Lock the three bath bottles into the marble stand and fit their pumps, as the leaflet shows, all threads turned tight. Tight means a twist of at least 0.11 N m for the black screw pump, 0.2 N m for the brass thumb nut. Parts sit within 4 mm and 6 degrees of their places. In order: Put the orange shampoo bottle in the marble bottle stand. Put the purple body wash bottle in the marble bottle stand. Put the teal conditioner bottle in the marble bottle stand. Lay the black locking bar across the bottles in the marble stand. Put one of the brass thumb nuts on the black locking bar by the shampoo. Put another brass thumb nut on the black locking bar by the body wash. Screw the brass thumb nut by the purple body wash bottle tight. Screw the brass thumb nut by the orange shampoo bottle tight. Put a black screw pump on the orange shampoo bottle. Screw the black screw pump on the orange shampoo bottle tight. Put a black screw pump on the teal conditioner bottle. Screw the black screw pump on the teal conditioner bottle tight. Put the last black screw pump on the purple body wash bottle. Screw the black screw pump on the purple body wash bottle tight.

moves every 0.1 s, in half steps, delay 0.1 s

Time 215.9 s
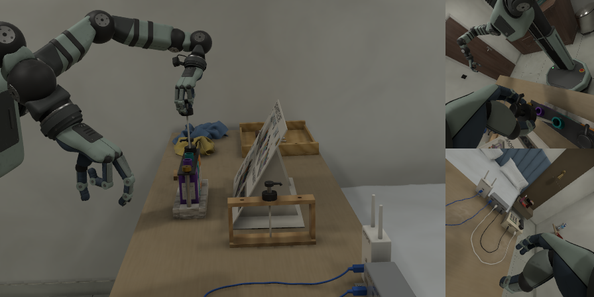C515 R450573467501600500596499471055t512506604i520573605m505573606r492534556e365521449 L471579662502600500540499592029t513481604i520440605m505440605r491464547e414520665

hold
hold
hold
L496506502499502502500
L496514505496502505500
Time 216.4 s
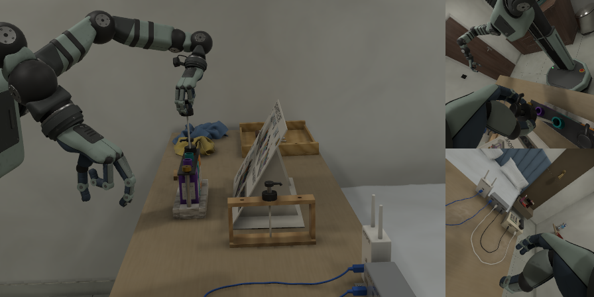C515 R450574466500600500596500471055t512506604i520573605m505573606r492534556e365521449 L472580662501600500540500592029t514481604i520440605m505440605r491464547e414521665

L497516503
L499518502499502502500
L498528499
L496542499
L496550499
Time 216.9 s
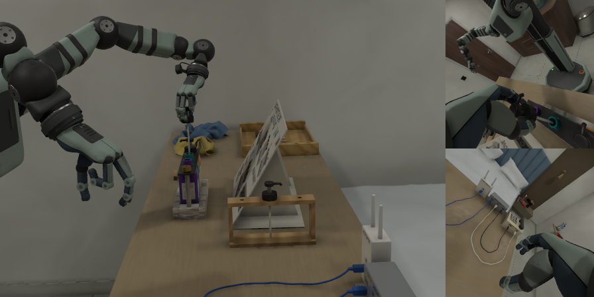C515 R450574466500600500596500471055t512506604i520573605m505573606r492534556e365521449 L472587662499600498541502591029t514481604i520440605m505440605r491464547e416525666

L496552499
L497552500
L497546500t500485496i499506498
L497528500
hold
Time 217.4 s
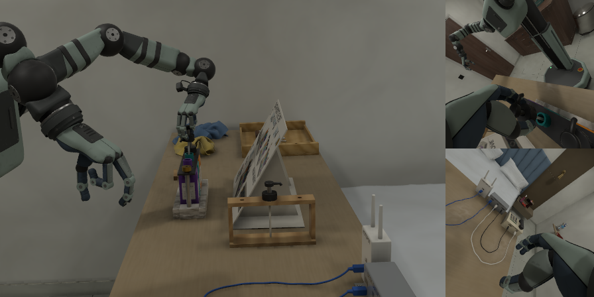C515 R451574466500600500596500471055t512506604i520573605m505573606r492534556e365521449 L472600662499600498541502591029t513481604i520440605m505440605r491464547e419530666

hold
L496498499
hold
hold
L498498499
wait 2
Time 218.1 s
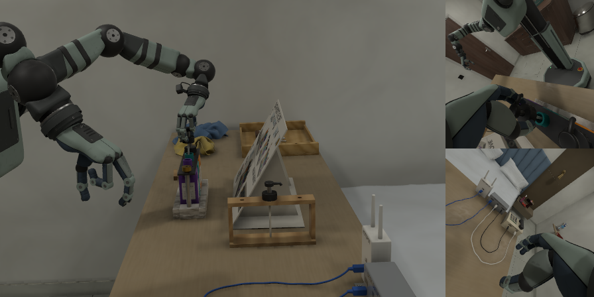C515 R450574466500600500596500471055t512506604i520573605m505573606r492534556e365521449 L472600662500600498541502591029t513481604i520440605m505440605r491464547e419530666

L496508499498496496500
L496518499498494493500
L494526501498494493500
L497526500
L497522500
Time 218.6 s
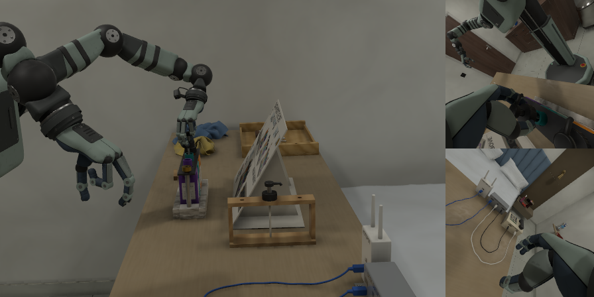C515 R450574466500600500596500471055t512506604i520573605m505573606r492534556e365521449 L472605662503600497538502592029t513481604i520440605m505440605r491464547e418531667

L498516499
hold
hold
L497498500
hold
hold
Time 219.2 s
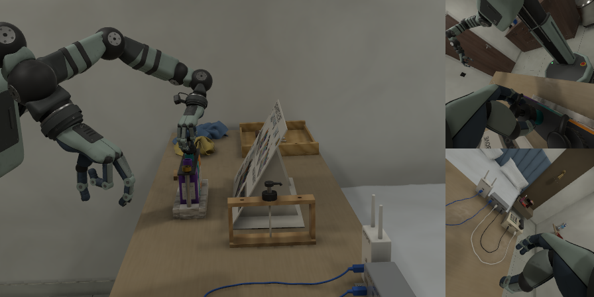C515 R450574466500600500596500471055t512506604i520573605m505573606r492534556e365521449 L472607662503600497538502592029t513481604i520440605m505440605r491464547e419532667

hold
L496500499503502500500
L496504499
L497508497
L498512499t499485496i499505499
L497512500
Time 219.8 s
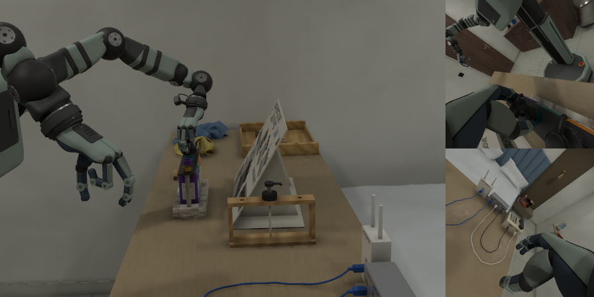C515 R450574466500600500596500471055t512506604i520573605m505573606r492534556e365521449 L472609662503600498539500592029t513481604i520440605m505440605r491464547e420533666

L497512500
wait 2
Lt501483496i499506499m500510497
Lt501485497m500509497
Lt501484496
Lt501481495i499507499m500511496
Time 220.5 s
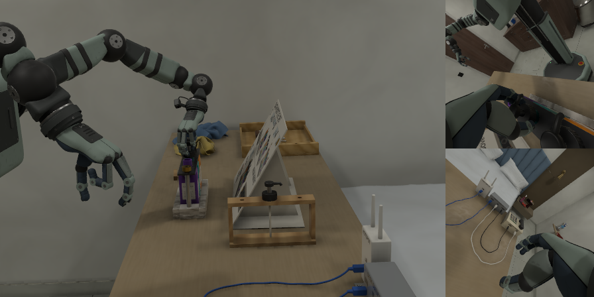C515 R450574466500600500596500471055t512506604i520573605m505573606r492534556e365521449 L472611662503600498539500592028t512482604i519441605m506440605r491464547e420534666

Lt502479494i499508499
Lt502478494m499512496
L497500500500508500500i499508498
L497500500500542500500
L497500500500580500500
L499500502500602500500t501481494i499507498m500511496
L497500500500600500500t501479494i499508498m500512496
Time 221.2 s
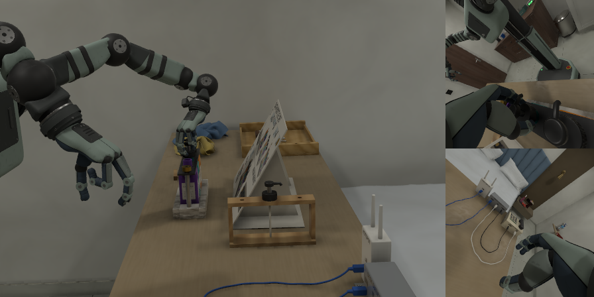C515 R450574466500600500596500471055t512506604i520573605m505573606r492534556e365521449 L472611662502600497571501570028t513481604i519441605m505440605r491464547e427540660

L497500500500564500500
hold
hold
Lt500482496i500507499m500510497
Lt499489498i500504500m500507498
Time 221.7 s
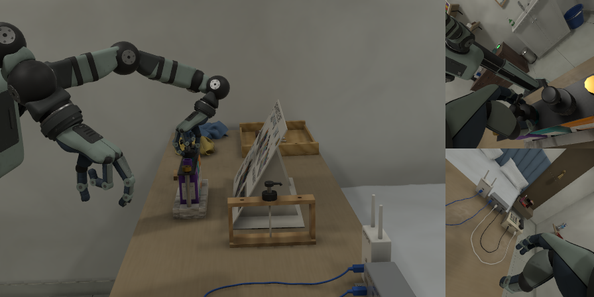C515 R450574466500600500596500471055t512506604i520573605m505573606r492534556e365521449 L472611662501600496592501539028t513481604i519440605m505440605r491464547e430542656

Lt500496500i500501500m500502500
Lt501500500i499500500m500499500
Li500499500
Lt500500499i500499500
Li500499500m500499500
Lt500502500i500497500m500497500
Lt500507500i500493500m500493500r500501502
Lt500508501r501502505
